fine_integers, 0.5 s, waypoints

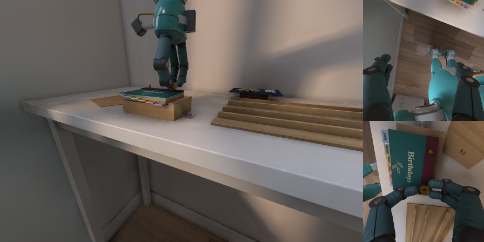R 479 105 54, 0 -1 -100, 100 -5 0, 18, tips 0 -19 130, 12 17 131, -12 17 131. L 262 252 204, 0 0 -100, 0 -100 0, 126, tips 0 75 145, 12 -74 147, -12 -74 147. Base. Camera 186 20 91, 91 20 -35, 22 -98 0
47916,10503,5358,22776,21609,-97,1840,0,-1857,12963,1152,1703,13069,-1151,1685,13054,26154,25194,20399,31392,10,2,12610,0,7514,14545,1152,-7405,14655,-1151,-7405,14655,0,0,0

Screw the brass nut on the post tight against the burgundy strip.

47931,10490,5392,8159,30304,-104,1853,0,-1847,12964,1152,1731,13083,-1151,1681,13050,26144,25169,20391,31391,11,5,12610,0,7514,14545,1151,-7405,14655,-1152,-7405,14655,-5,-10,0
